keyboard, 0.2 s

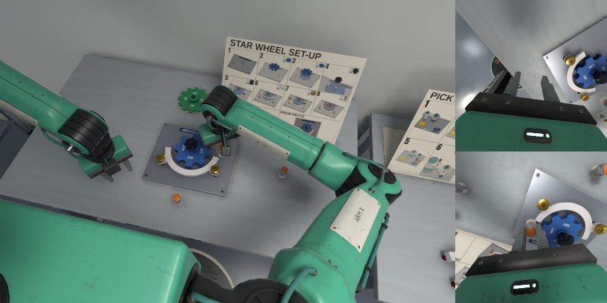R -13 718 400, 1 100 0, -94 1 -34, 21. L -293 678 300, 0 100 1, 82 0 57, 45. Base. Camera 825, 1 88 47, 100 -1 0

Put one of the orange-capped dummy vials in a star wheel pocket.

R> a26 f1 s2 q18 x21
